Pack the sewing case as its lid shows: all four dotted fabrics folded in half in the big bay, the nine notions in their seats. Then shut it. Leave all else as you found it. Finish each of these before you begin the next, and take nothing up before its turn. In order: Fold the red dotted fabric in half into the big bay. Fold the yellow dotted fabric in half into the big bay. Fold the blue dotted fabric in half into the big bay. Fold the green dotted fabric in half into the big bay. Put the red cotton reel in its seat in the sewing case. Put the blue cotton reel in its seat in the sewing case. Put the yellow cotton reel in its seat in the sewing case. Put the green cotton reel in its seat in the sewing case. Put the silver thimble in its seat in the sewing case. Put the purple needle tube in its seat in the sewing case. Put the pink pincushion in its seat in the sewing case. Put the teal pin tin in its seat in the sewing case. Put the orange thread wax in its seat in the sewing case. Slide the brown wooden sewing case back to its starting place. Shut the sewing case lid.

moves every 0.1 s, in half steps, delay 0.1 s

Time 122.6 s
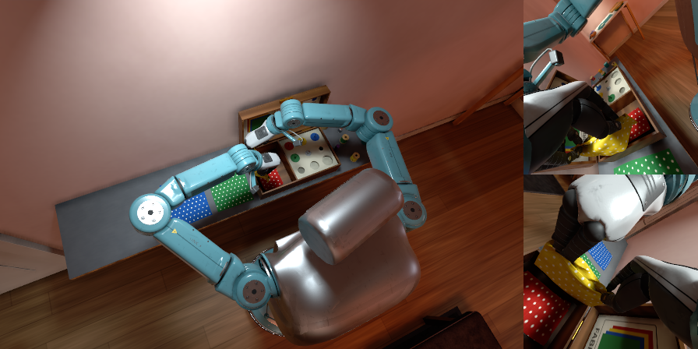C567 R516739383490597521409500458000t517540623i517554623m507545563e612701388 L528739359498600503416500445000t515464624i517449625m506455564e452681301

B500487500
hold
hold
hold
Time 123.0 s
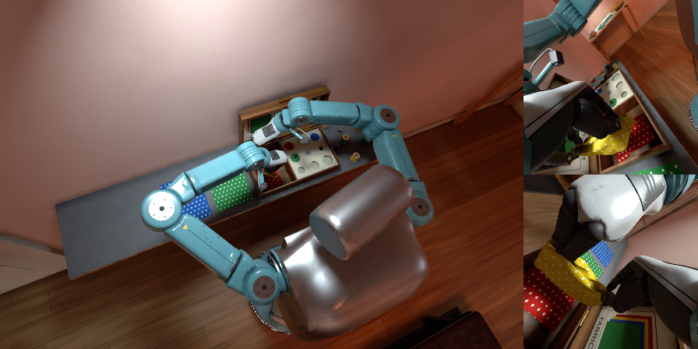C567 R519739384490597521409500458000t517540623i517554623m507545563e615701390 L531739360498600503416500445000t515464624i517449625m506455564e455681303

hold
hold
hold
hold
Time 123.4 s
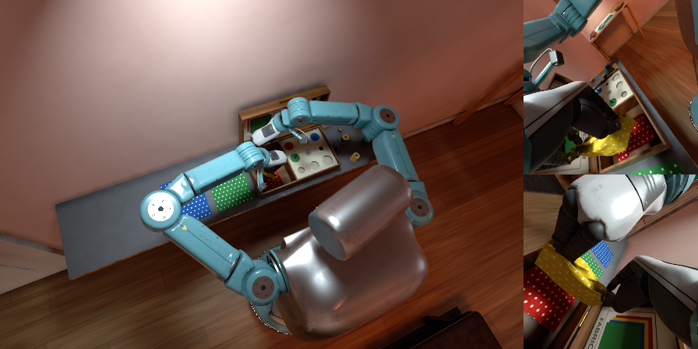C567 R519739384490597521409500458000t517540623i517554623m507545563e615701390 L531739360498600503416500445000t515464624i517449625m506455564e455681303

hold
hold
hold
hold
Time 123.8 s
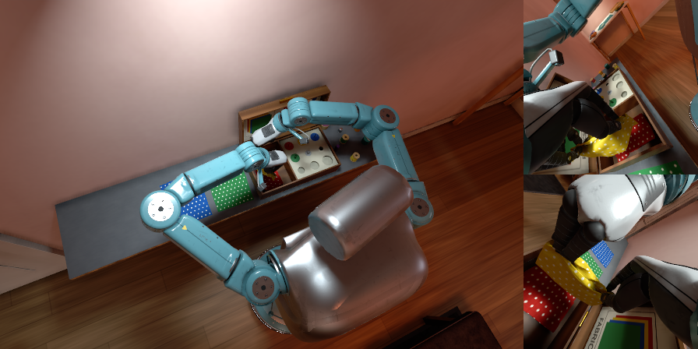C567 R519739384490597521409500458000t517540623i517554623m507545563e615701390 L531739360498600503416500445000t515464624i517449625m506455564e455681303

hold
hold
hold
hold
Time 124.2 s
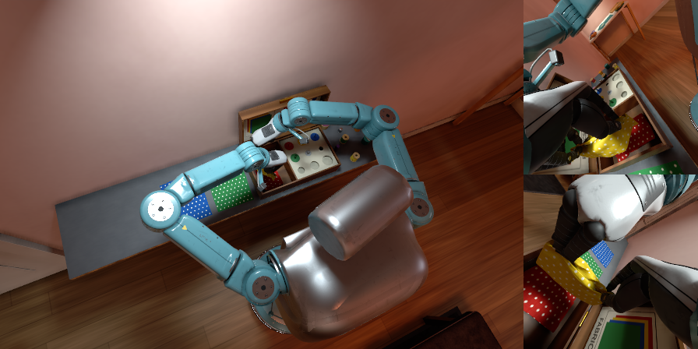C567 R519739384490597521409500458000t517540623i517554623m507545563e615701390 L531739360498600503416500445000t515464624i517449625m506455564e455681303

hold
hold
R500510500 L499510498
R499522498 L497520499497502499500
R496532498 L494530499496504498500
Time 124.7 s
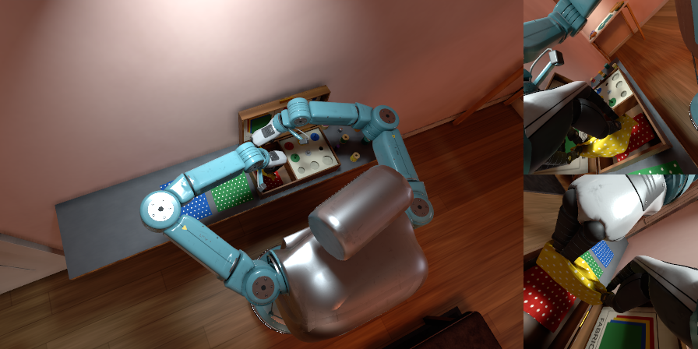C567 R519741384490597521409500458000t517540623i517554623m507545563e615702390 L531741360499600502416500446000t515464624i517449625m506455564e455682303

R494536499 L494536499496506498500
R494538499 L494538499
R496536498 L496536498499502498500
R496534498 L495532496
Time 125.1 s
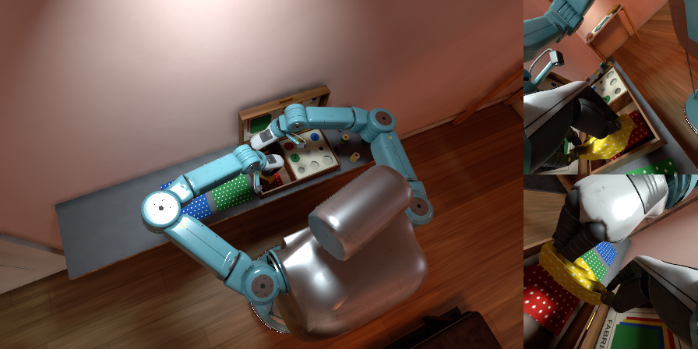C567 R518749384490597521409500458000t517540623i517554623m507545563e614706389 L530749360500600500414500448000t515464624i517449625m506455564e454687304

R495530496 L493530497
R495528496 L493528497
R495526496 L494526499e502506503
R496524498 L497524499
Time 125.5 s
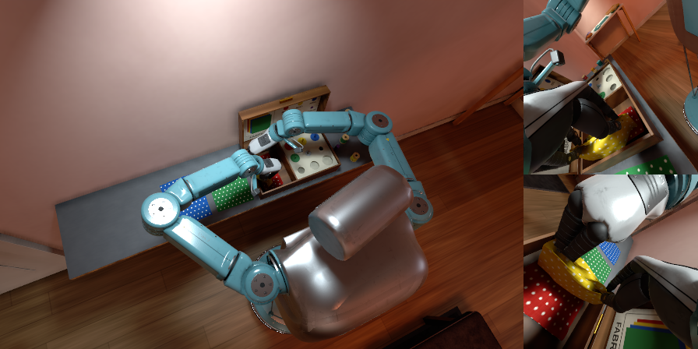C567 R517755383490597521409500458000t517540623i517554623m507545563e613710389 L529755359500600500414500448000t515464624i517449625m506455564e454690303

R499522498 L500522500
R504522502 L503520501
R509518506 L509518503
R513516506 L513518506
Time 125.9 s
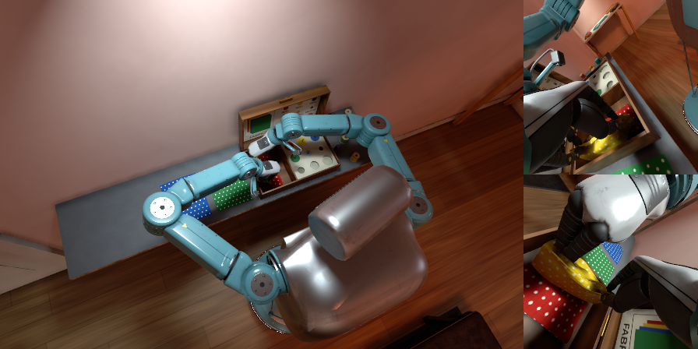C567 R517759383490597521409500458000t517540623i517554623m507545563e614712389 L529759359500600500414500448000t515464624i517449625m506455564e454691304

R516518506 L516518506
R516518506 L516518506
R515518509e516502502 L515518509
R515518509 L517518508
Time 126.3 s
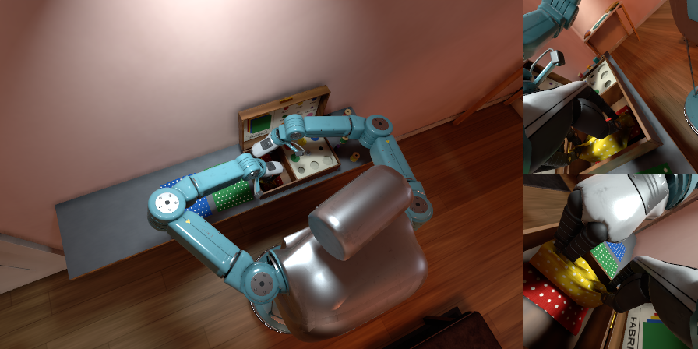C567 R521763385490597521409500458000t517540623i517554623m507545563e617714389 L533763361500600500414500448000t515464624i517449625m506455564e456694308

R518518510 L517518508
R520520508 L518518510
R519520507 L518518510
R517518508 L520518508
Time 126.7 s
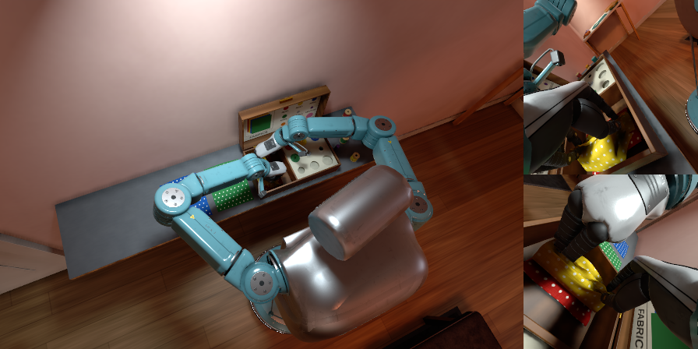C567 R524767387490597521409500458000t517540623i517554623m507545563e621716389 L536767363500600500414500448000t515464624i517449625m506455564e459696312

R518518510 L519518507
R518518510 L517518508
R518518510 L517518508e517504518
R517518508 L518518510
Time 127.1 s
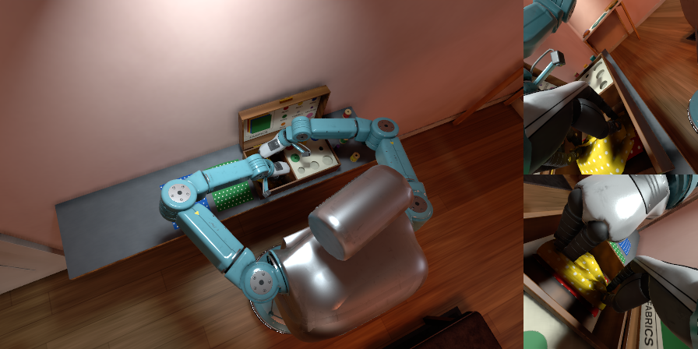C567 R528771389490597521409500457000t517540623i517554623m507545563e625717389 L540771364500600500414500448000t515464624i517449625m506455564e462698316

R519516507 L518516510
R516514506 L514514507
R511510505 L511508505
L507504503
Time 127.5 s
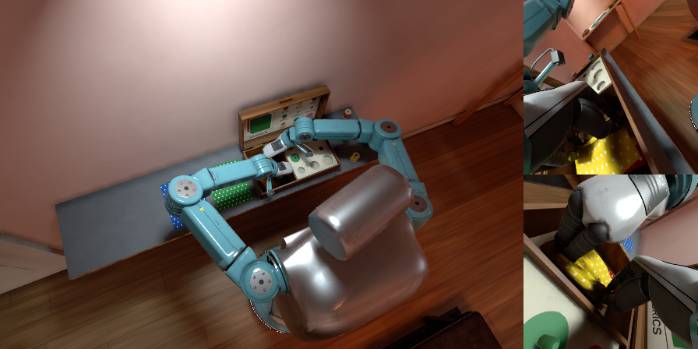C567 R531774390490597521409500458000t517540623i517554623m507545563e628719388 L543774366500600500414500448000t515464624i517449625m506455564e465699319

R501502502
hold
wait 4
L497500499
hold
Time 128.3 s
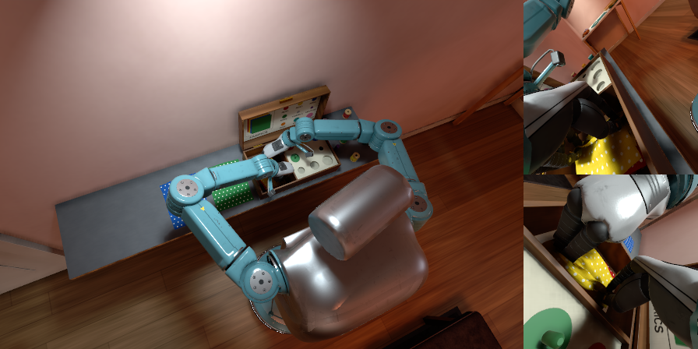C567 R531774390490597521409500458000t517540623i517554623m507545563e628719388 L544774366500600500414500448000t515464624i517449625m506455564e465700319

L499498498
hold
L500500500
hold
R503498501 L503500501
R507496503 L507496503
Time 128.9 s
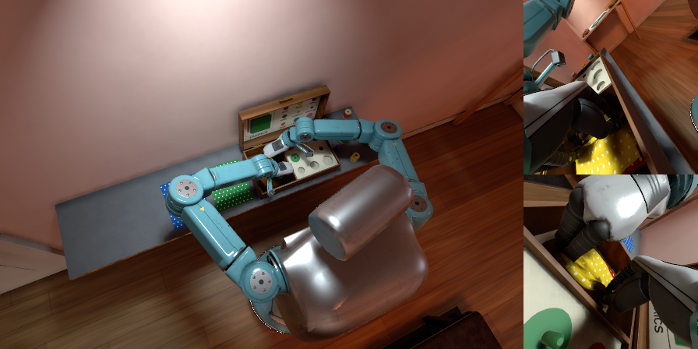C567 R531774390490597521409500458000t517540623i517554623m507545563e628719388 L543774366500600500414500448000t515464624i517449625m506455564e465700319

R511494505 L511494505
R511494505 L511494505
R509494503 L508496504
hold
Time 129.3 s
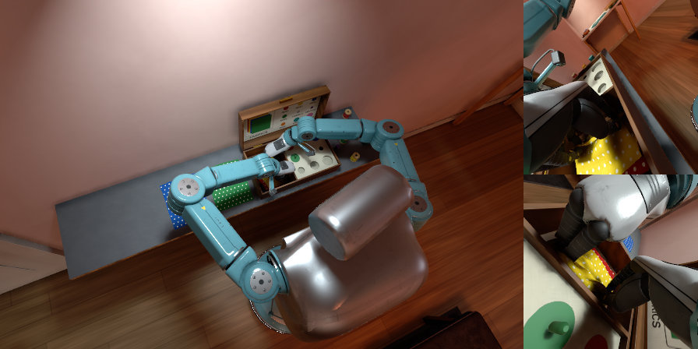C567 R533773391490597521409500458000t517540623i517554623m507545563e629718389 L545773367500600500414500448000t515464624i517449625m506455564e466699320

R501500502
hold
hold
R497500499 L499498498
R496498498t500505498i501496498m500500502 L496498498t501497499i500500499m500501503
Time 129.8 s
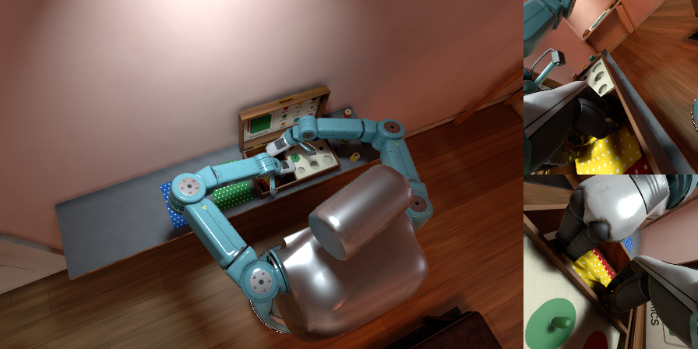C567 R534773391490597521409500458000t517540623i517554623m507545563e630718389 L546773367500600500414500448000t515464624i517449625m506455564e466699320

R496498498t499495501i499505501m500499505 L496498498t501504500i499491500m500500506
Rt499488502i498512502m500497508 Lt500509501i498485501m500500506
Rt499487502i498513502m500499508 Lt500510501i498486501m500499505
Ri499508501 Lm500500502
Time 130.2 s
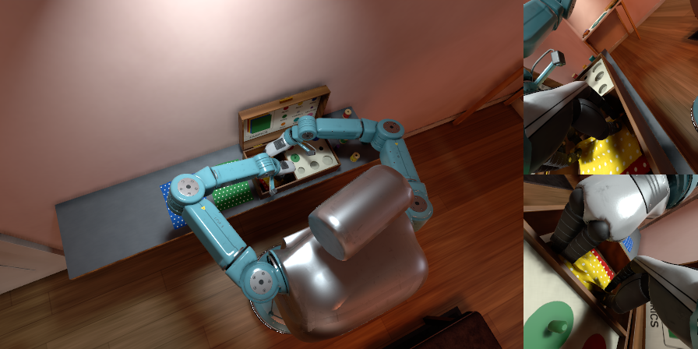C567 R533773391490597521409500458005t516532624i516562625m507543569e629718389 L545772367500600500414500448008t515469624i516438626m506455570e466699320

Rm499501503 Lm500500502
Rt500499500m499500502 Lt500501500
Lm500500502
Rm500500501 Li500498500
